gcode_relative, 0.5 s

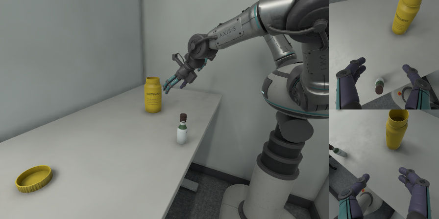R 404 -46 218, 43 37 -82, 65 -76 0, 48, tips 0 -30 96, 8 29 97, -8 29 97. L 407 211 187, 55 -26 -79, -42 -91 0, 61, tips 0 37 96, 8 -36 97, -8 -36 97. Camera 206 709 336, 39 -83 -39, -90 -43 2

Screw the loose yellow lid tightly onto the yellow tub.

T2 G91 G1 X-60.6 Y34.3 Z-35.4 A2.3 B6.0 C-0.6 S51.1
T2 M100 (thumb) 0.0 2.5 0.2
T2 M100 (index) 0.0 -0.5 0.0
T2 M100 (middle) 0.0 -0.5 0.0
